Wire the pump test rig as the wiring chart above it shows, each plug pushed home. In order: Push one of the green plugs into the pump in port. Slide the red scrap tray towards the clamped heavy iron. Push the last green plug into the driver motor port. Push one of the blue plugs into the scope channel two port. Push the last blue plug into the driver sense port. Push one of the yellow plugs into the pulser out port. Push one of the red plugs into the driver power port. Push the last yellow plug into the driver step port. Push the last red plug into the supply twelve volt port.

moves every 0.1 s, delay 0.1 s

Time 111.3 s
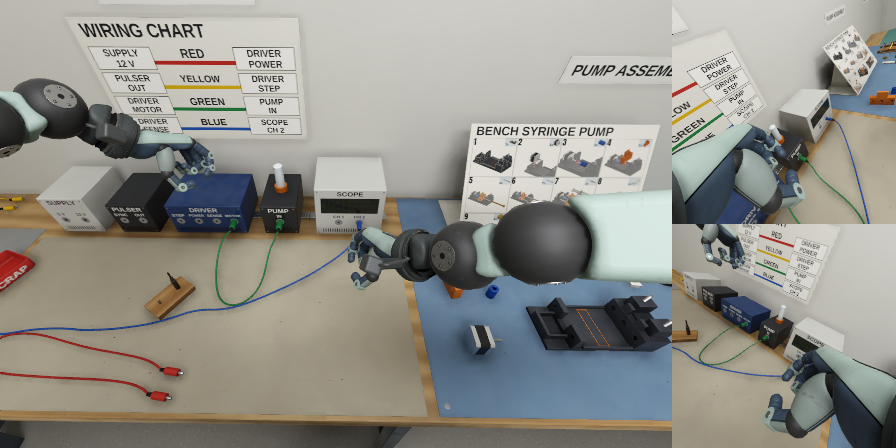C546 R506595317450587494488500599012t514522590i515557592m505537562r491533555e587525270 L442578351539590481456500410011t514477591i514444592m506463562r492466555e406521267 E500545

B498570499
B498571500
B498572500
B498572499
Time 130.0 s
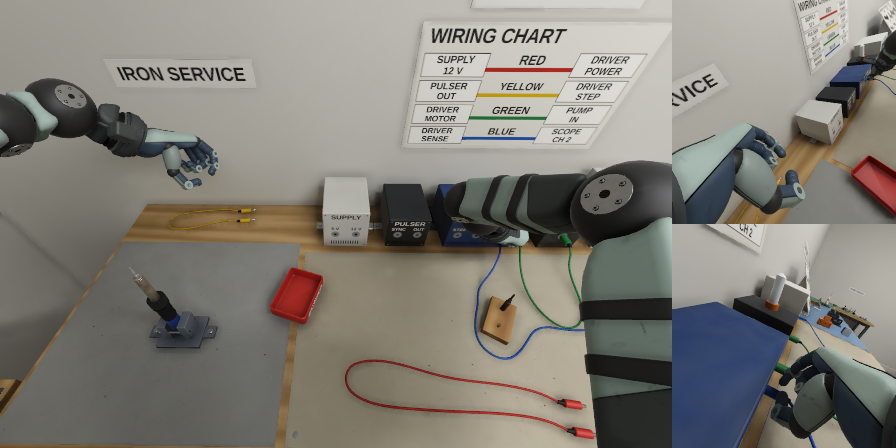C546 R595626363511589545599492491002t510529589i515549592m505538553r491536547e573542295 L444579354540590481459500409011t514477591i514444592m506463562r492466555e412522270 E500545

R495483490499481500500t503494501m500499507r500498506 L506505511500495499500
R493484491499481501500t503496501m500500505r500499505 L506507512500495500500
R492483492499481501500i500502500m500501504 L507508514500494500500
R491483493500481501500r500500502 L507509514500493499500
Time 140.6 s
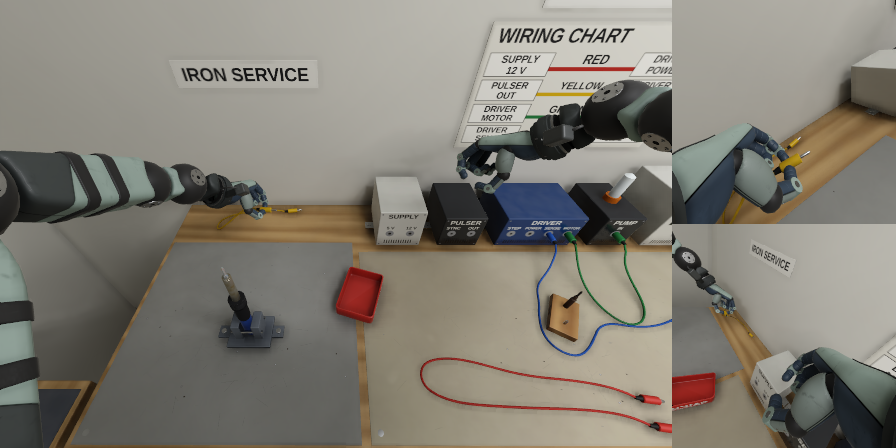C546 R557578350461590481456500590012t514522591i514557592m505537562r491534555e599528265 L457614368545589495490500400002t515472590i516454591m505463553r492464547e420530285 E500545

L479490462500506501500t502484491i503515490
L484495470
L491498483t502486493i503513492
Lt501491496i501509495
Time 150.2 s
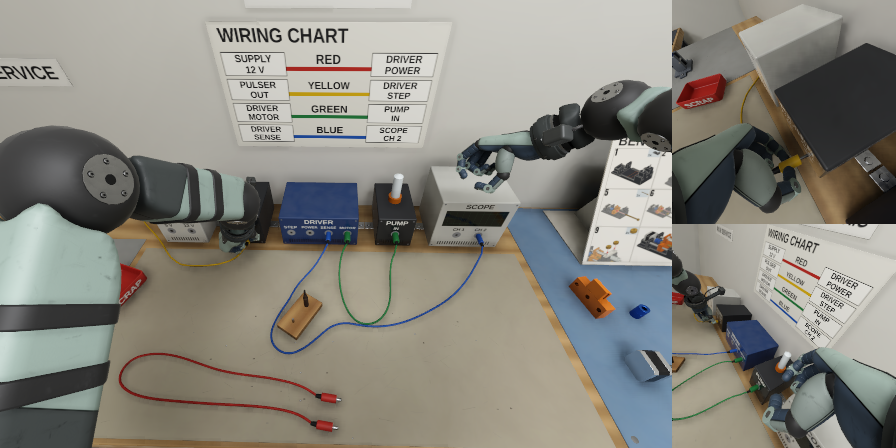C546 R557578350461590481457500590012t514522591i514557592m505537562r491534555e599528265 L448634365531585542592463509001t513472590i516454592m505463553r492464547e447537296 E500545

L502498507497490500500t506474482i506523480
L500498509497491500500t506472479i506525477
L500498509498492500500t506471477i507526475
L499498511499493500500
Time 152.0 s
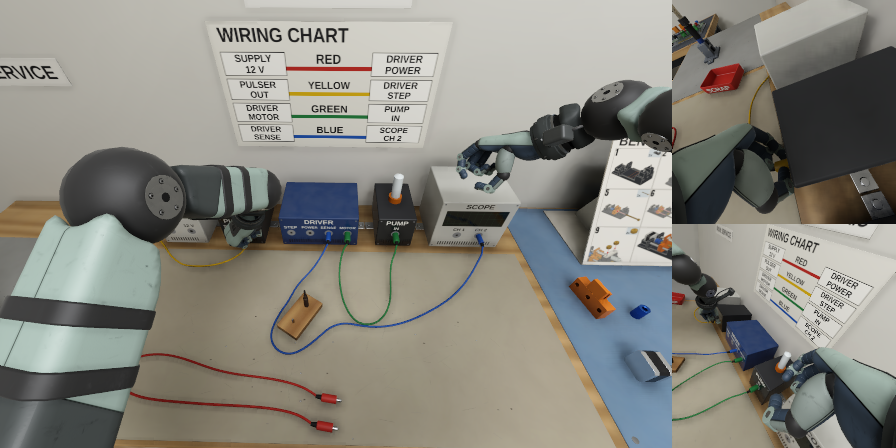C546 R557578350461590481457500590012t514522591i514557592m505537562r491534555e599528265 L449633369523588542589464527000t508468590i516452592m505463554r492465548e453543298 E500545

Lt506510501i499491499m500500505r500502506
Lt505510501i499492499m500499503r500500506
Lt501505500i499495500m500500503r500500503
Li500499500r500499501
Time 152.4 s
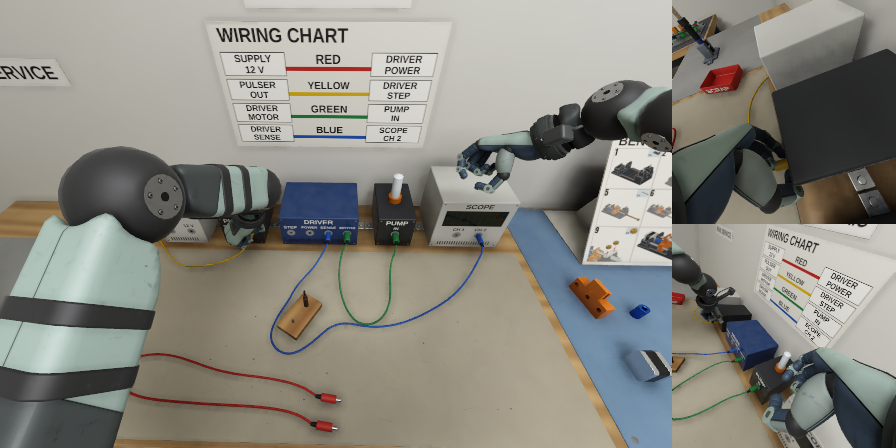C546 R557578350461590481456500590012t514522591i514557592m505537562r491534555e599528265 L449633369523588543589464526012t514478590i514443591m505463560r492467556e453543298 E500545

L498499499
L497495496i500501500
L496489493500501500500
L496484489500504500500t501499500
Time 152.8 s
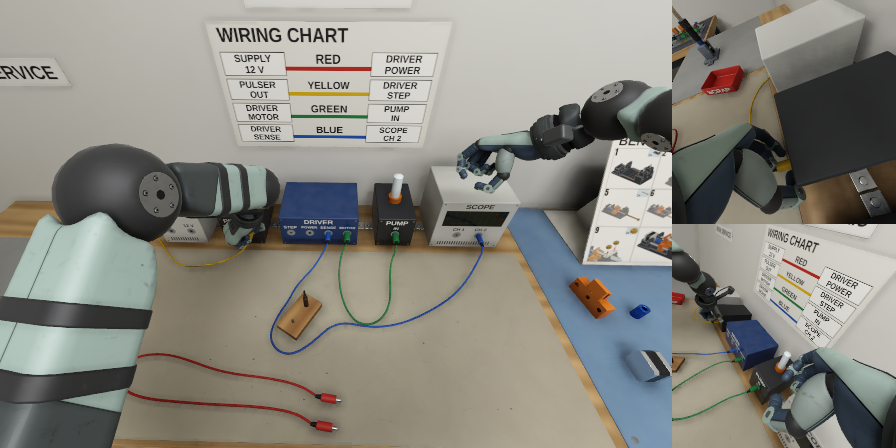C546 R557578350461590481456500590012t514522591i514557592m505537562r491534555e599528265 L448631368523588542590464526013t514479590i514443591m505463562r492466556e452540297 E500545

L497483487500508501500t500499500
L498485485500513502500
L498488484501517503500
L498490483501519504500
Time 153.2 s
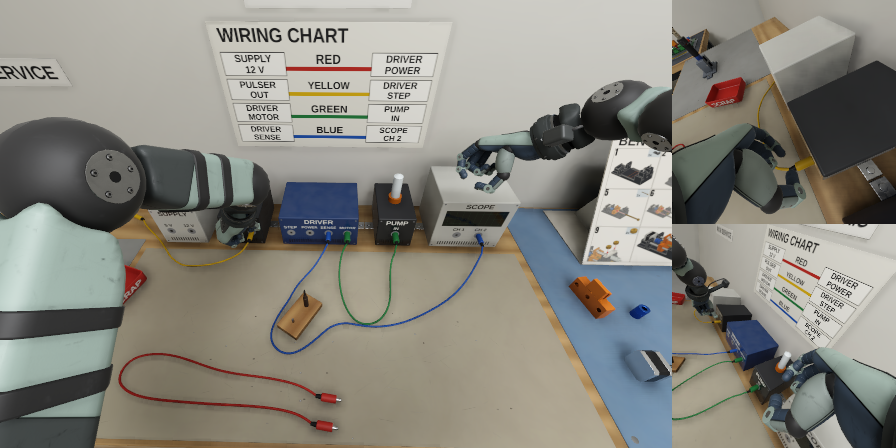C546 R557578350461590481456500590012t514522591i514557592m505537562r491534555e599528265 L448625362528588538594466509012t514478590i514443591m505463562r492466556e448531292 E500545

L499492483501519504500
L500493483502519503500
L500495484502519503500
L499495484502519503500
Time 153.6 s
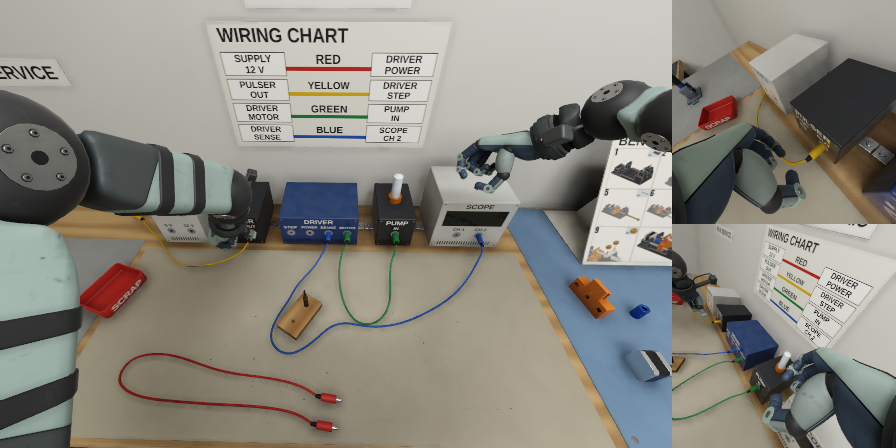C546 R557578350461590481456500590012t514522591i514557592m505537562r491534555e599528265 L448622356533589532594471482012t514478590i514443591m505463562r492466556e445524286 E500545

L499496484502519503500
L499496484502519502500
L500497484503519502500
L500497484503519502500
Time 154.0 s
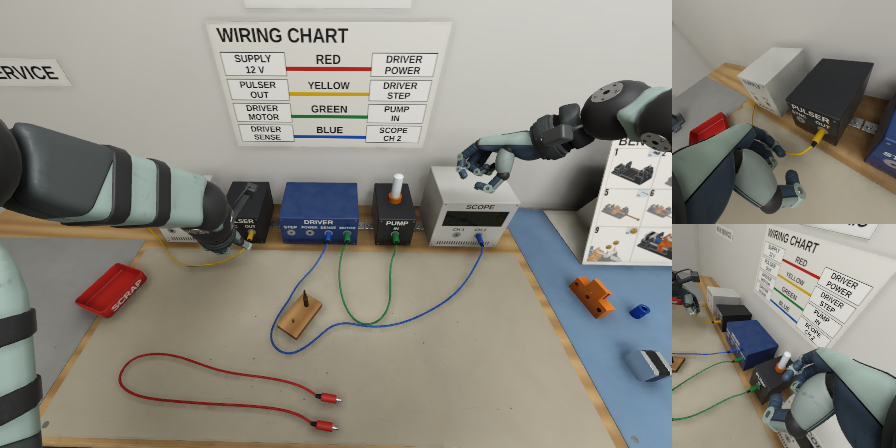C546 R557578350461590481456500590012t514522591i514557592m505537562r491534555e599528265 L448621349538589525586476455012t514478590i514443591m505463562r492466556e440519280 E500545

L500498484503519502500
L500498485503519502500
L500498485503519502500
L500498485503519501500
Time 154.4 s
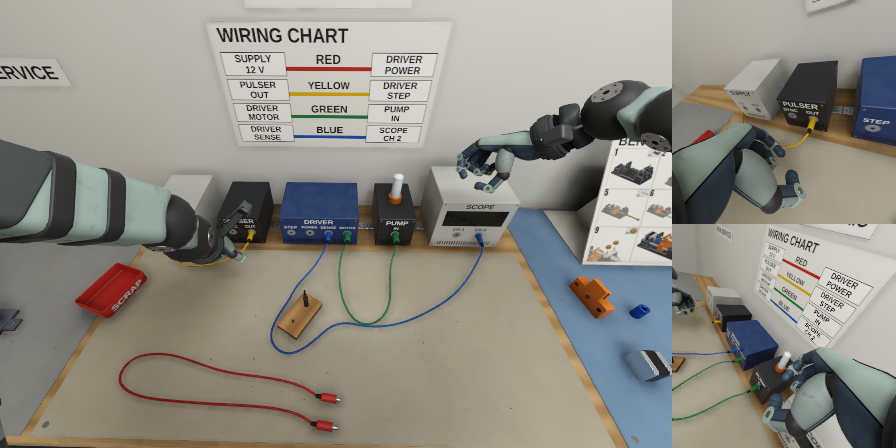C546 R557578351461590481456500590012t514522591i514557592m505537562r491534555e599528265 L449620343541589518571481432012t514478590i514443591m505463562r492466556e433517275 E500545

L500499485503519501500
L500499485504520501500
L500499485504520500500
L500499485503519500500
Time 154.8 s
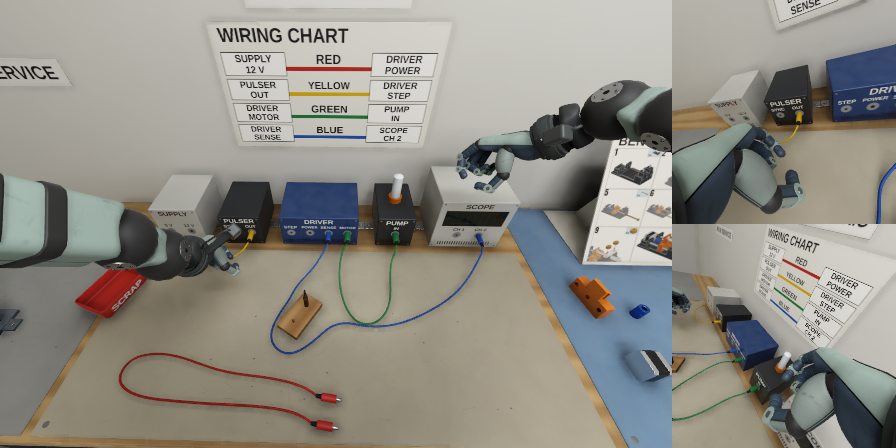C546 R557578351461590481456500590012t514522591i514557592m505537562r491534555e599528265 L449619336545589510549485414012t514478590i514443591m505463562r492466556e423517271 E500545

L500499485503519500500
L500499485504519500500
L500500485504520500500
L500500486503520500500
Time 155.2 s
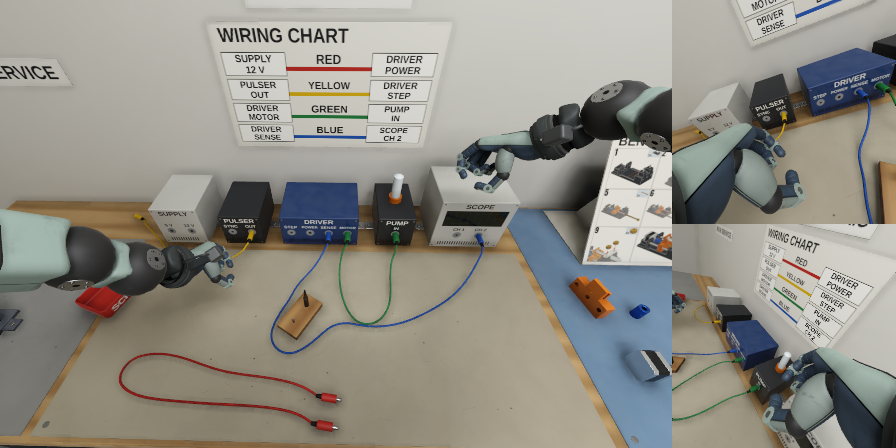C546 R557578351461590481456500590012t514522591i514557592m505537562r491534555e599528266 L450619330546589502523490403012t514478590i514443591m505463562r492466556e411520266 E500545

L501500486503520499500
L501500486503519499500
L501501486503519499500
L501500486503520498500
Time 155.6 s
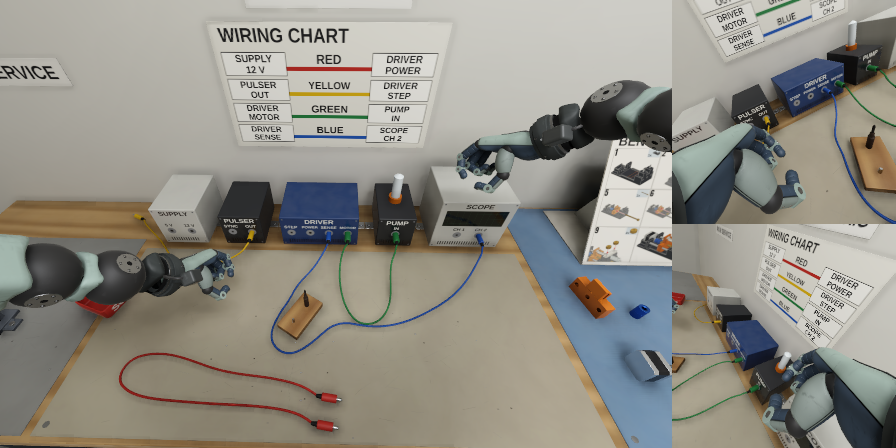C546 R557578351461590481456500590012t514522591i514557592m505537562r491534555e599528266 L450620324547588493495494400012t514478590i514443591m505463562r492466556e403524262 E500545

L501500487503520498500
L500501488503519498500
L500501489502517498500
L501501490502513498500
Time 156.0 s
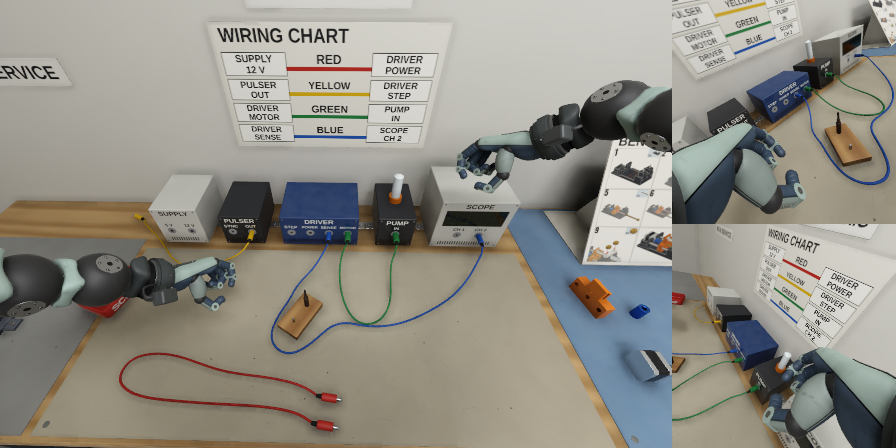C546 R557578351461590481456500590012t514522591i514557592m505537562r491534555e599528266 L451620319546587483468499405012t514478590i514443591m505463562r492466556e397528260 E500545

L501500491501509499500
hold
hold
hold
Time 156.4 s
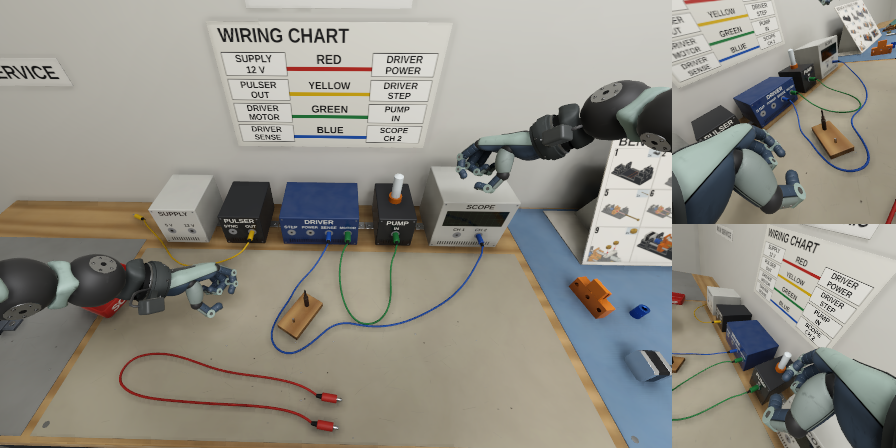C546 R557578351461590481456500590012t514522591i514557592m505537562r491534555e599528266 L451620317546587480461500408012t514478590i514443591m505463562r492466556e396529260 E500545

L500500499
hold
B495494500
B486484499
L502498497501501500500 B475473498
B467464497
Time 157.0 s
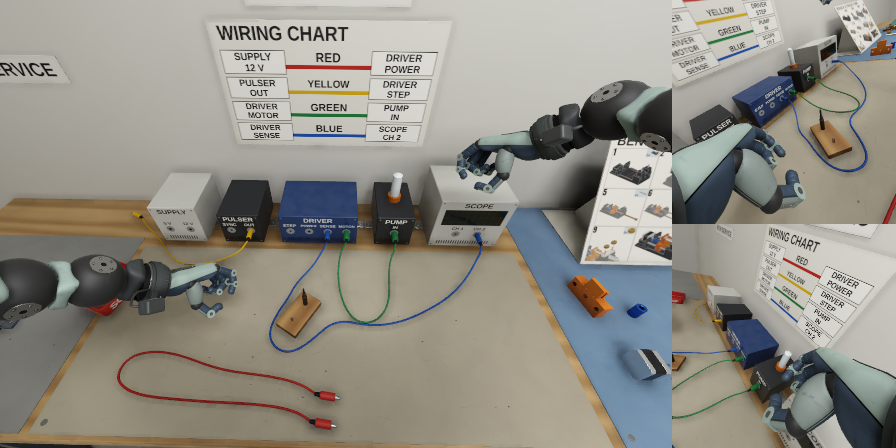C546 R558578350461590481456501590012t514522591i514557592m505537562r491534555e603528262 L452621316546586480461500408012t514478590i514443591m505463562r492466556e400528256 E500545

B461457496
B460455496
B461457497
B466462498
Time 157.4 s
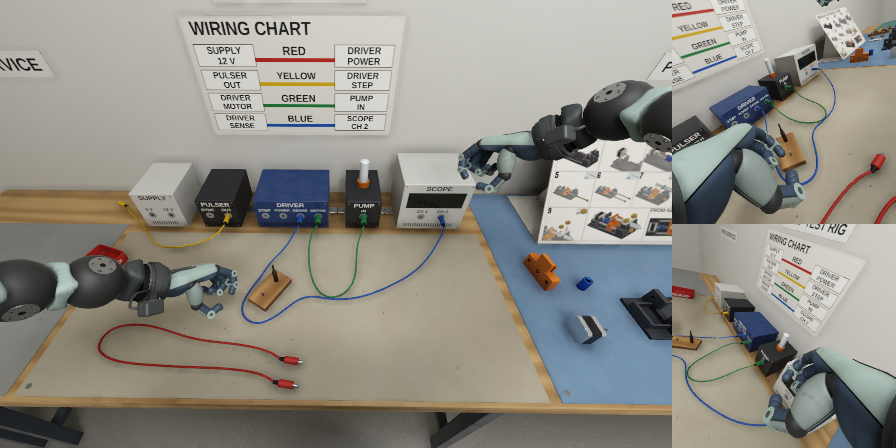C546 R557578351461590481457500590012t514522591i514557592m505537562r491534555e600528264 L450620317546587481460501408012t514478590i514443591m505463562r492466556e398529258 E500545

B473470498
B483480498
B492491499
hold
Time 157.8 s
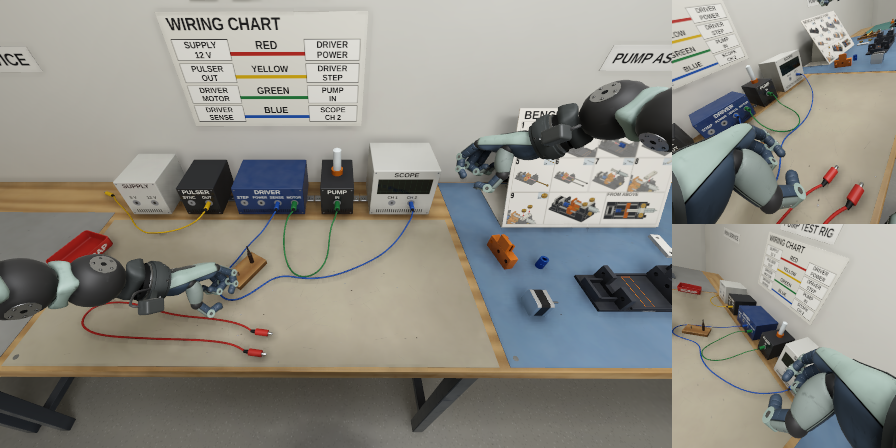C546 R557578351460590481456500590012t514522591i514557592m505537562r491534555e597528267 L450620318545587481460500408012t514478590i514443591m505463562r492466556e395529261 E500545

hold
hold
hold
hold
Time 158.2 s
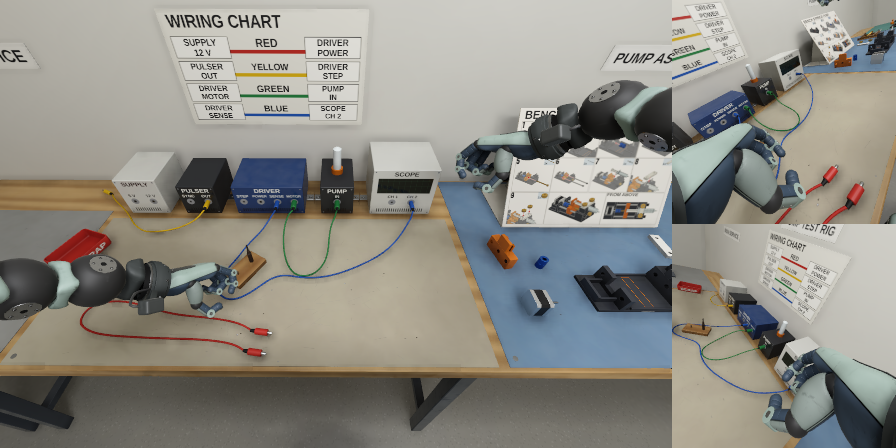C546 R558578351461590481456500590012t514522591i514557592m505537562r491534555e600528265 L451621317546587480460500408012t514478590i514443591m505463562r492466556e397529259 E500545

hold
L500500500
hold
hold
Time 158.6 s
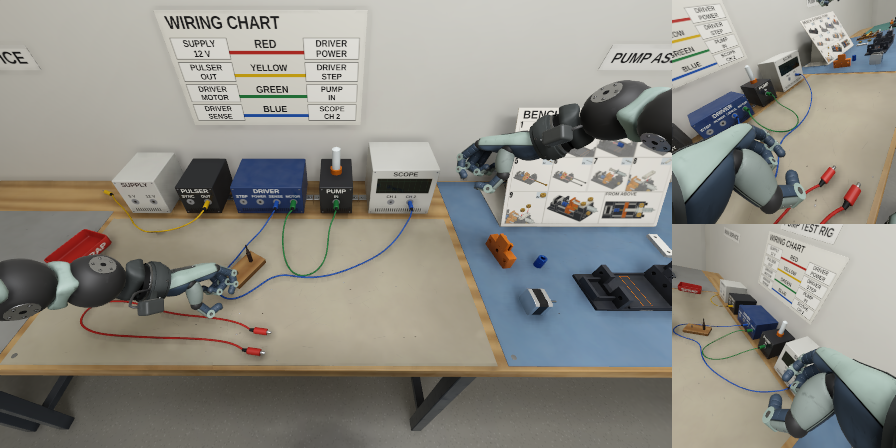C546 R557578351461590481457500590012t514522591i514557592m505537562r491534555e599528266 L451620317546587480460500408012t514478590i514443591m505463562r492466556e396529260 E500545

hold
L507507495499500500500
L515516493498500501500
L520527491497499502500
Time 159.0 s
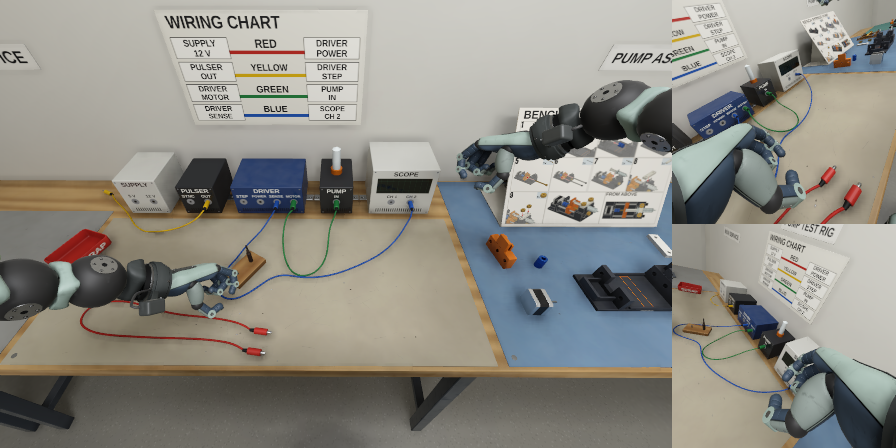C546 R557578351461590481456500590012t514522591i514557592m505537562r491534555e599528266 L453622316546586479460499408012t514478590i514443591m505463562r492466556e397530263 E500545

L521533491496499502500
L518534492
L512530494
L506524496
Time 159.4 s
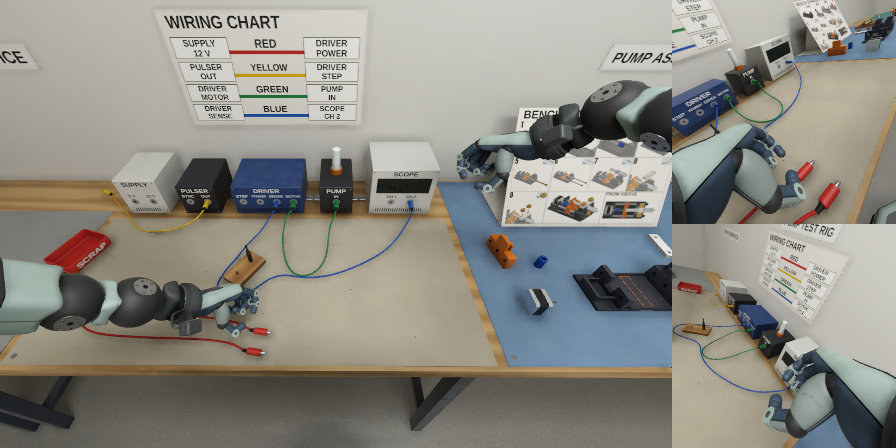C546 R557578351461590481457500590012t514522591i514557592m505537562r491534555e599528265 L460636313544586476461494408012t514478590i514443591m505463562r492466556e399537275 E500545

L503518498
L501513499
L500509499
L500504499
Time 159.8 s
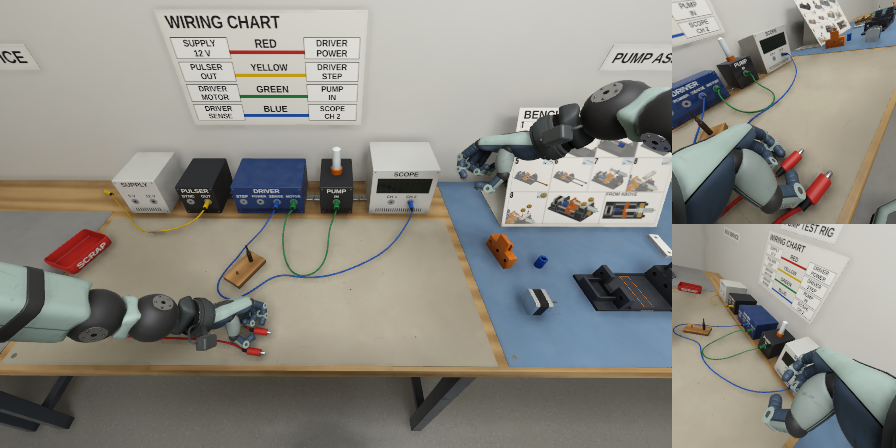C546 R557578351461590481457500590012t514522591i514557592m505537562r491534555e599528265 L462643312544587476461495408012t514478590i514443591m505463562r492466556e399543279 E500545

Li500500501
hold
Li500500502
hold
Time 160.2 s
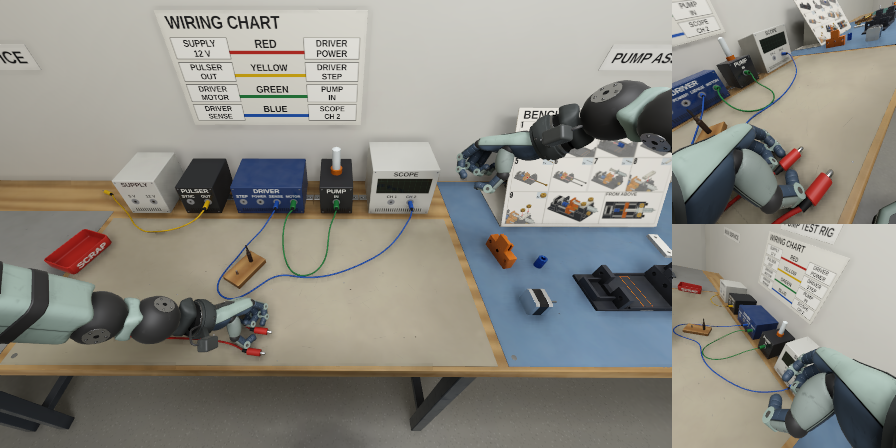C546 R557578351461590481457500590012t514522591i514557592m505537562r491534555e599528266 L462643313544587477461496408011t514477590i515444590m505463562r492466556e399543279 E500545

Li499499502
hold
hold
hold
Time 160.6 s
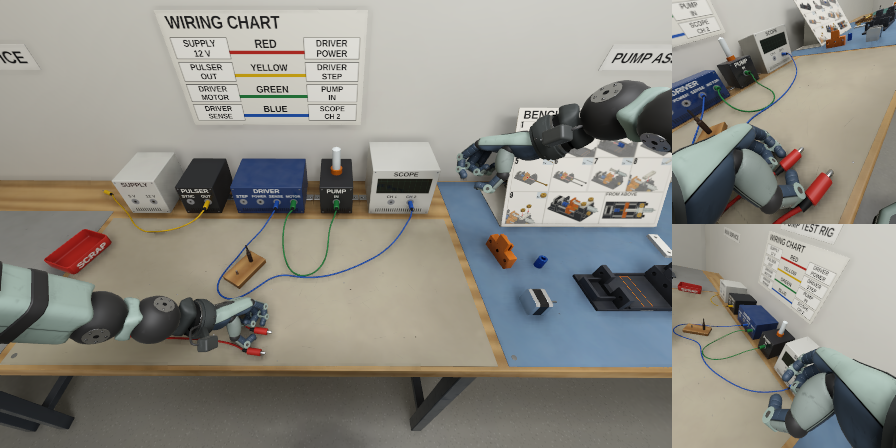C546 R557578351461590481456500590012t514522591i514557592m505537562r491534555e599528266 L462643313544587477461496408011t514477590i514444591m505463562r492466556e399543279 E500545

hold
Lt500497500i500503501
Lt500495500i500504500
Li500504500
Li500505500
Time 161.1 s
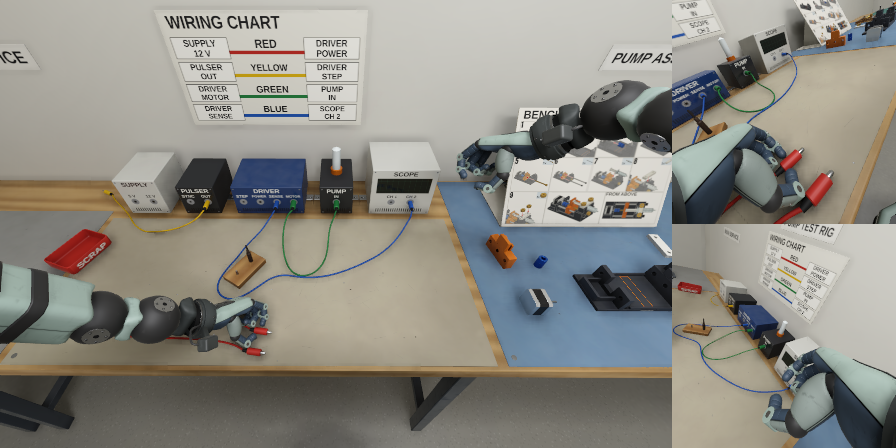C546 R557578351461590481456500590012t514522591i514557592m505537562r491534555e599528266 L462643313544587477461496408007t514474590i515447591m505463562r492466556e399543279 E500545

L499502497i500504501
Lt500503500i500499501
Lt501498499i501503499m500500499r500500499
Lt501493497i501507497m500500497r500500497
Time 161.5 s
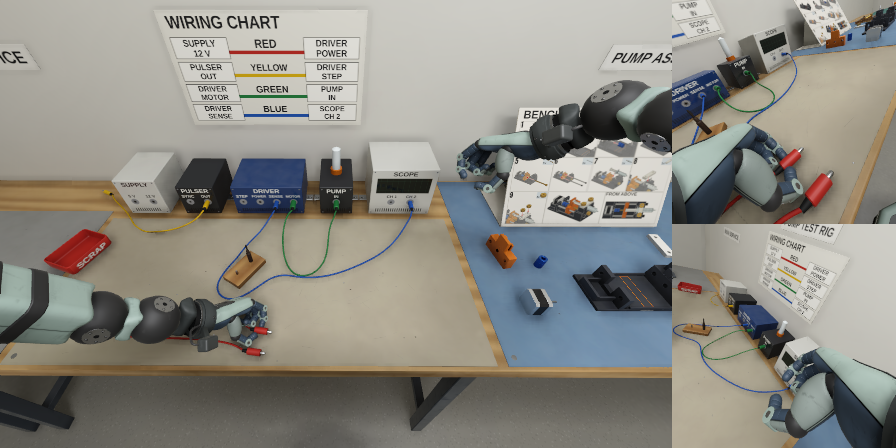C546 R557578351461590481456500590012t514522591i514557592m505537562r491534555e599528266 L462643313544587477461496408006t514474590i515449591m505463562r492466556e399543279 E500545

Lt501490496i501509496
Lm500500497
Li501508497m500500497r500500498
Lr500500498
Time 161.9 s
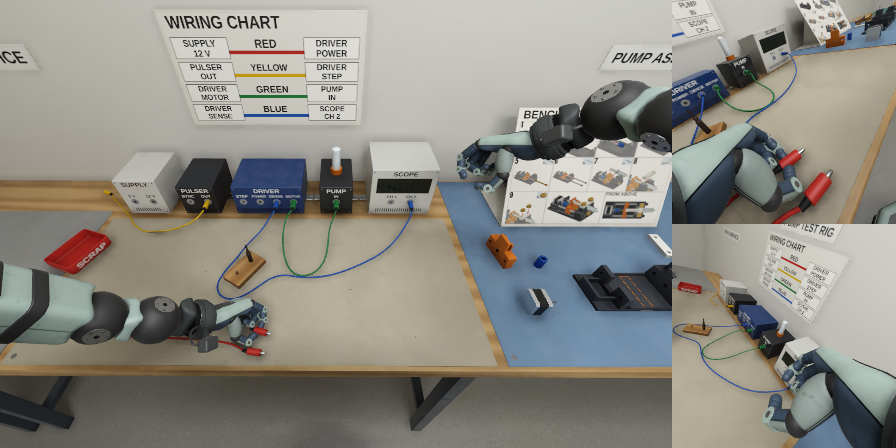C546 R557578351461590481456500590012t514522591i514557592m505537562r491534555e599528266 L462643313544587477461495408002t514472589i515451590m505463559r492466553e399543279 E500545

Lt501492497m500500497r500500498
Lr500500498
hold
L499498498t502487493i502513493m500500498r500500498
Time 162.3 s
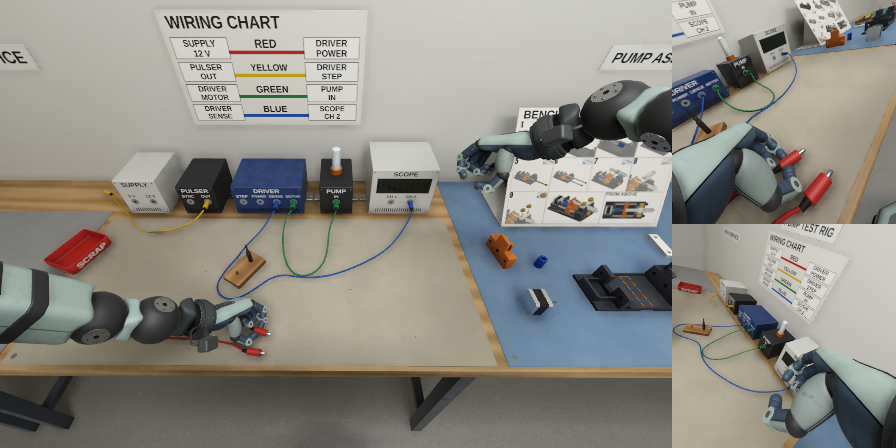C546 R557578351461590481456500590012t514522591i514557592m505537562r491534555e599528266 L462643313544587477461495408002t514471590i515451591m505463555r492466550e399543279 E500545

L499493498t502486493i503514493r500499498
L499485499500498500500t503485493i503514492m500499498
L498478500499495500500t502490496i500510495r500499498
L496475502498490500500t502494498i501507497m500499499
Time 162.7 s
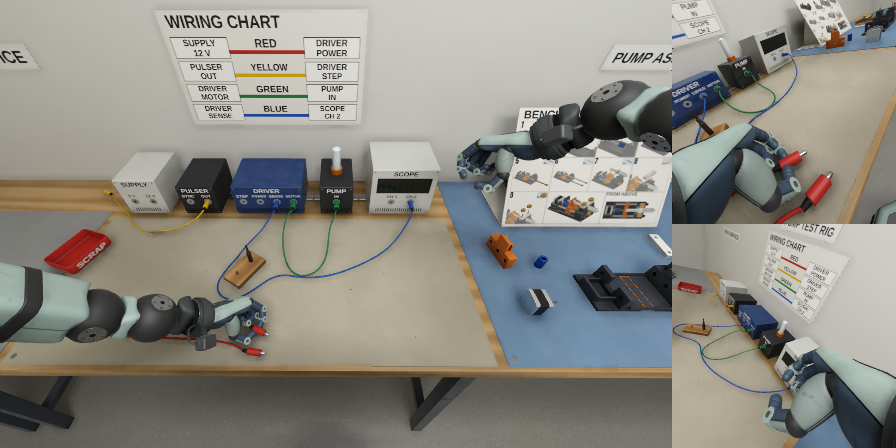C546 R557578351461590481456500590012t514522591i514557592m505537562r491534555e599528265 L462639312545587477463495407001t514471589i515452591m505462553r492465548e399538275 E500545

L493476506497485501500r500499499
L491480508497482501500
L490483509497480501500
L489486510497480500500
